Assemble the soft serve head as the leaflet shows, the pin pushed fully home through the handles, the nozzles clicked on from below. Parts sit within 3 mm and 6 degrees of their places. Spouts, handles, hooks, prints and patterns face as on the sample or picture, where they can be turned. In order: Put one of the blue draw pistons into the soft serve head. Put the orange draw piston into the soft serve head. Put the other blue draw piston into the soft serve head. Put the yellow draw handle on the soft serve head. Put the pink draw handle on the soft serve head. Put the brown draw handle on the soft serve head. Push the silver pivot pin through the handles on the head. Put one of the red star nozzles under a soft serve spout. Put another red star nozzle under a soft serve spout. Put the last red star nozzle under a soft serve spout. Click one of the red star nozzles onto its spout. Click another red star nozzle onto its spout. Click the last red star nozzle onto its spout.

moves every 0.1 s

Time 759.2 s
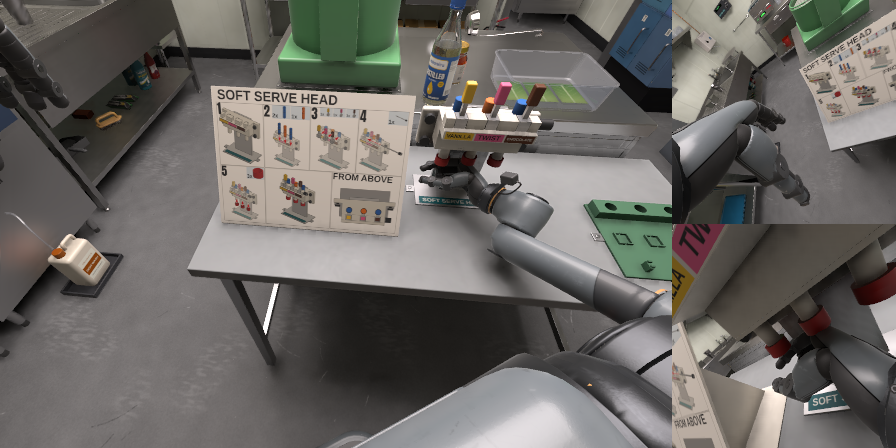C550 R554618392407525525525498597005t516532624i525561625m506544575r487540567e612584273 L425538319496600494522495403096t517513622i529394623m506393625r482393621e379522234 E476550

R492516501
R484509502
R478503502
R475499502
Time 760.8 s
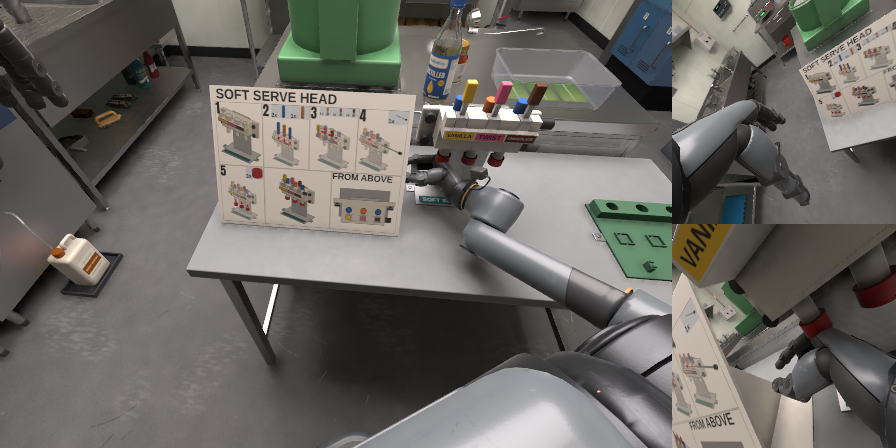C550 R540616392406523525526500597005t516532624i525561625m506544575r487540567e608589274 L425538318496600494522495403096t517513622i529394623m506393625r482393621e379521232 E476550

hold
hold
hold
R500494498
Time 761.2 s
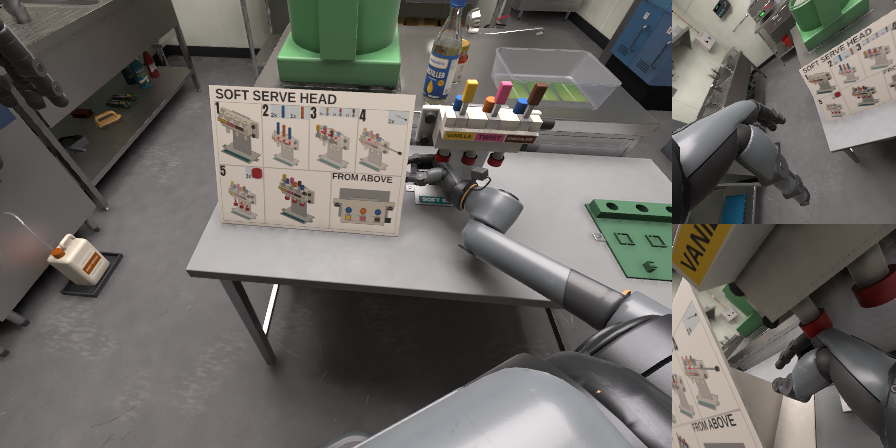C550 R539615392405521525526500597005t516532624i525561625m506544575r487540567e608590274 L425538318496600494522495403096t517513622i529394623m506393625r482393621e379521232 E476550

R501498498i500500499
R502508498
R504516497
R511520490
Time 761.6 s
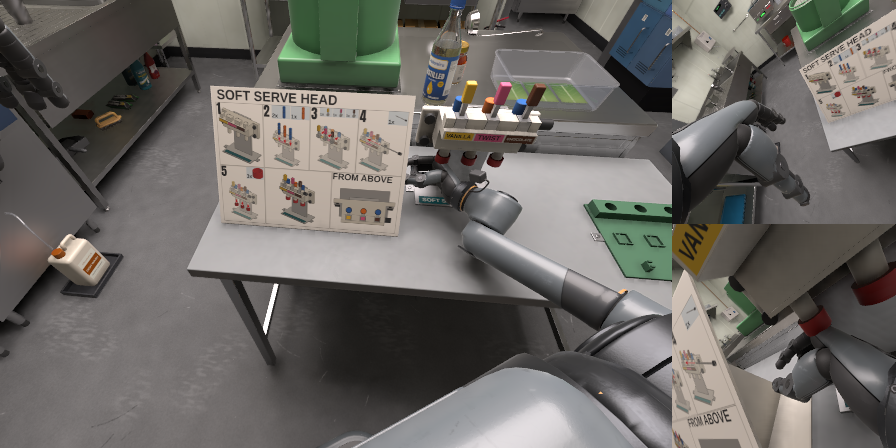C550 R540618393406524525525498597004t516532624i525561624m506544575r487540567e608590276 L425538319496600494522495403096t517513622i529394623m506393625r482393621e379522234 E476550

R519518482i500500501
R526510474e510493474
R530504469
R531501465
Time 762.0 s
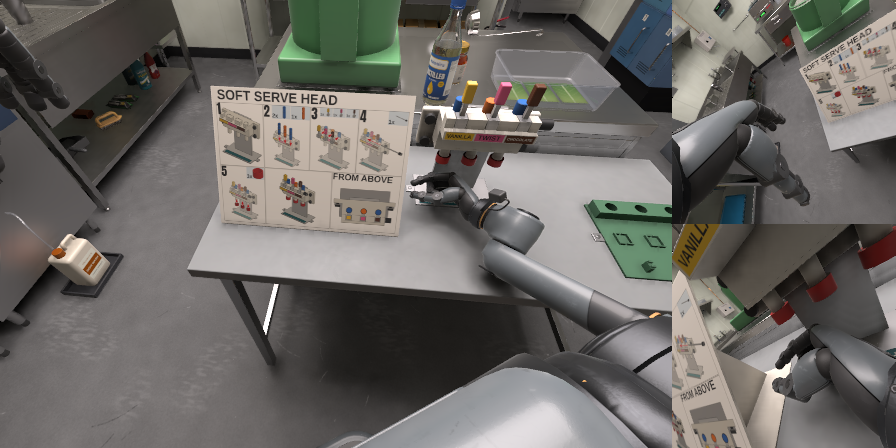C550 R551623383407528525525498597005t516532624i525561625m506544575r487540567e612587265 L425539319496600494522495403096t517513622i529394623m506393625r482393621e379522233 E476550

R532500464t500498500i500502500
R533501464t501492500i501508500
R531501467t500487500i501513500
R523500475t500483500i501517500
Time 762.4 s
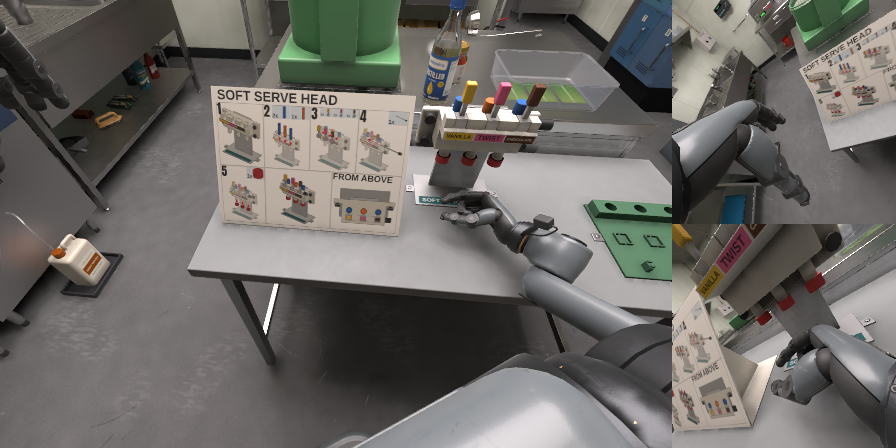C550 R564623367407528525525498597014t517525624i525568625m506544575r487540567e616579251 L425539319496600494522495403096t517513622i529394623m506393625r482393621e379522233 E476550

R515499484
R507500493
hold
hold
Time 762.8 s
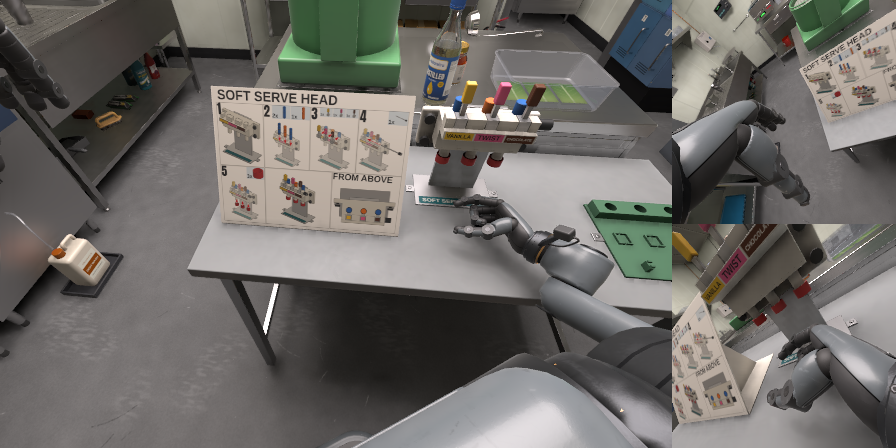C550 R568623363407528524525498597033t516513624i527580625m506544575r487540567e617577247 L425539319496600494522495403096t517513622i529394623m506393625r482393621e379522233 E476550

hold
hold
hold
hold
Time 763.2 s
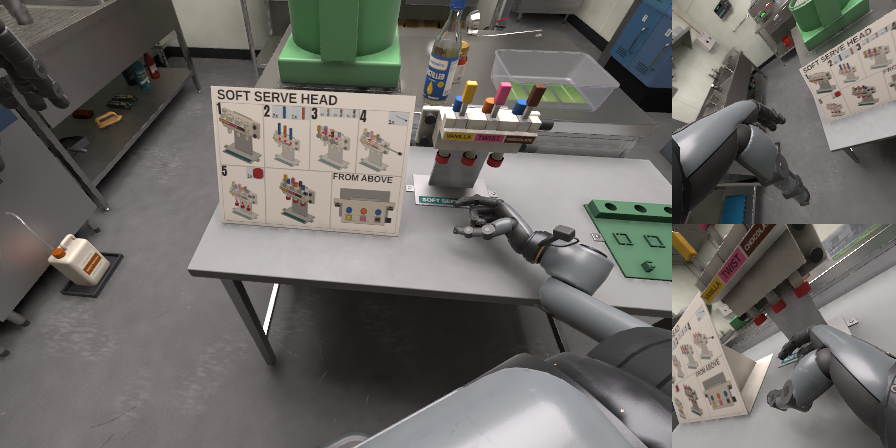C550 R568623363407528524525498597033t516512624i527580625m506544575r487540567e617577247 L425539319496600494522495403096t517513622i529394623m506393625r482393621e379522233 E476550

hold
hold
hold
hold
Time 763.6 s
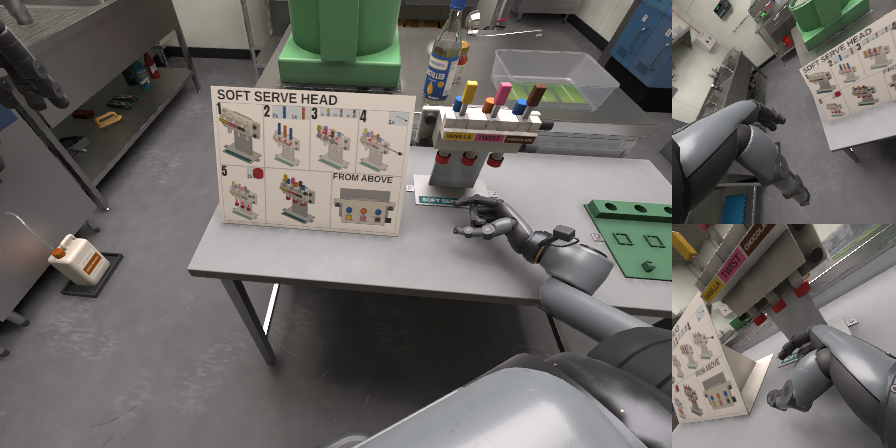C550 R568623363407528524525498597033t516512624i527580625m506544575r487540567e617577247 L425539319496600494522495403096t517513622i529394623m506393625r482393621e379522233 E476550

done
